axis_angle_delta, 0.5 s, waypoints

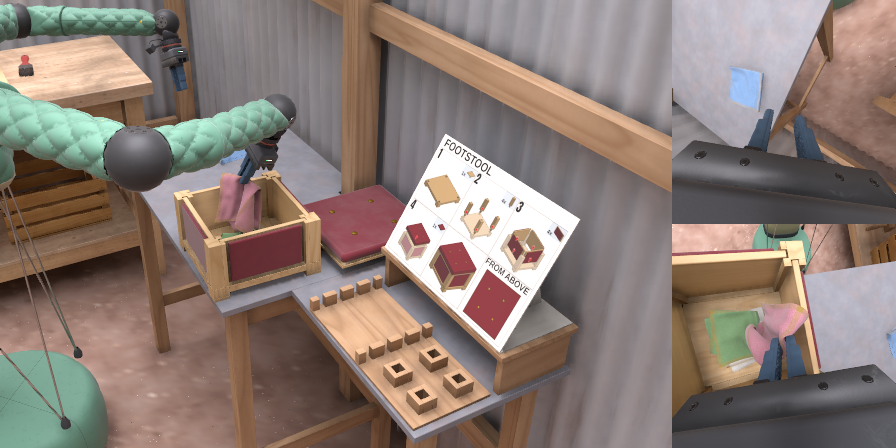R 663 -383 201, -34 31 -89, 4 95 32, 8. L 754 341 170, 0 -43 -90, -17 89 -42, 30. Base. Camera 43 -1941 1103, 42 74 -53, 87 -49 1

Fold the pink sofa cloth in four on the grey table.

right position: 0.6 0.2 0.0; rotation: 0.19 0.94 0.30 4.2; gripper: 0.5
left position: 0.0 0.0 0.0; rotation: -1.00 0.03 -0.02 0.1
base: 0.0 0.0 0.0
